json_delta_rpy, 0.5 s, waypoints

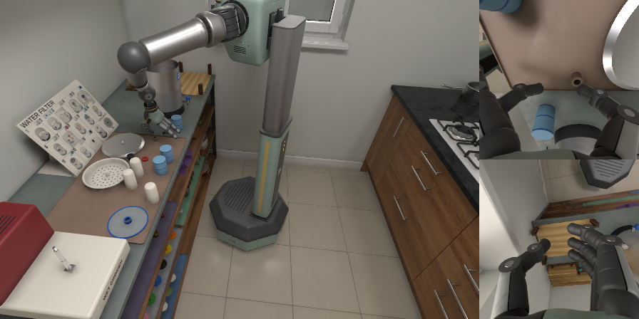R 438 -402 1222, 0 -1 -100, -28 96 -1, 25, tips 0 -23 145, 23 21 147, 0 21 146, -23 20 146. L 386 345 911, -1 -9 -100, 97 24 -3, 46, tips 0 35 132, 23 -103 129, 0 -29 130, -23 -102 130. Base. Camera -443 1181 1723, 31 -69 -66, -90 -44 3

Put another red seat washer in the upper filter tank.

{"right": {"position": {"x": 0.2, "y": 0.0, "z": -0.1}, "thumb": {"thumb_x": 0.0, "thumb_y": 0.2, "thumb_z": 0.1}, "index": {"index_x": 0.0, "index_y": -0.2, "index_z": -0.1}, "middle": {"middle_x": 0.0, "middle_y": 0.1, "middle_z": -0.1}, "ring": {"ring_x": 0.0, "ring_y": 0.3, "ring_z": 0.1}}, "left": {"position": {"x": -4.8, "y": 59.6, "z": -13.5}, "rotation": {"roll": 2.3, "pitch": 0.5, "yaw": 24.1}, "grip": 0.32, "thumb": {"thumb_x": 0.0, "thumb_y": -4.0, "thumb_z": -3.2}, "index": {"index_x": 0.0, "index_y": 0.1, "index_z": -0.3}, "middle": {"middle_x": 0.0, "middle_y": 1.5, "middle_z": -0.2}, "ring": {"ring_x": 0.0, "ring_y": -1.0, "ring_z": -1.0}}, "base": {"forward": 0.0, "left": -0.1, "turn_left": 0.0}}
